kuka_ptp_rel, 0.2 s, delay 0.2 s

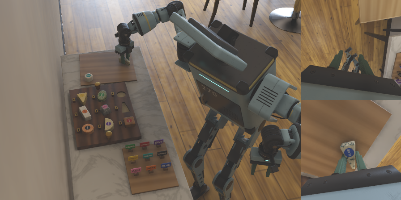R joints 107 133 -100 106 -90 73 60, 102 -679 35, 0 0 -100, -100 -5 0, 27. L joints -27 92 67 132 102 -101 -98, 328 391 182, 0 0 -100, 59 -81 0, 48. Torso joints 427. Base. Camera 1306 750 1441, -52 -52 -68, -72 70 1

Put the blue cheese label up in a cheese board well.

R: PTP_REL {A1 -0.64, A2 -1.19, A3 4.28, A4 5.75, A5 0.67, A6 3.15, A7 -7.23}
R: GRIP(16.6)
L: PTP_REL {A1 -0.14, A2 0.10, A3 -0.13, A4 0.01, A5 -0.10, A6 0.16, A7 0.06}
